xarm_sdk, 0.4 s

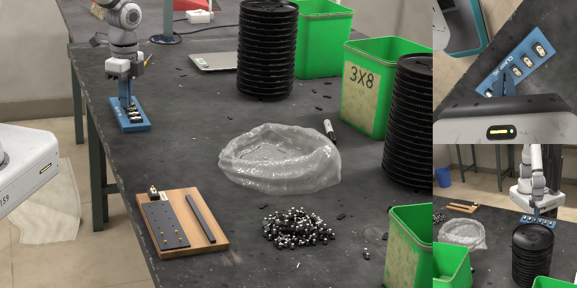R 253 367 804, 0 0 -100, 9 100 0, 4. Camera 919 -1003 1385, -27 87 -42, 95 31 3
arm.set_servo_cartesian([252.8, 367.3, 804.1, -179.8, 0.0, 174.7])
arm.set_gripper_position(30)

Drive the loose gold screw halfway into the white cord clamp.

arm.set_servo_cartesian([253.1, 368.7, 801.9, -179.7, -0.1, 156.9])
arm.set_gripper_position(4)
